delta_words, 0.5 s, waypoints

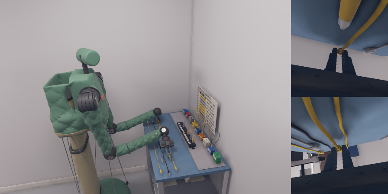R 120 1099 1190, 12 60 -79, 99 -1 14, 14. L 41 1098 1862, -6 61 79, -99 3 -10, 14. Base. Camera 1135, -3 42 91, 100 7 0

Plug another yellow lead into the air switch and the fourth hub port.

R right 47 up 89 near 4 tipaway 22 cw 11 tipright 21 close 14 L right 40 up 91 near 81 tipnear 3 ccw 13 tipright 25 close 14 B500500500
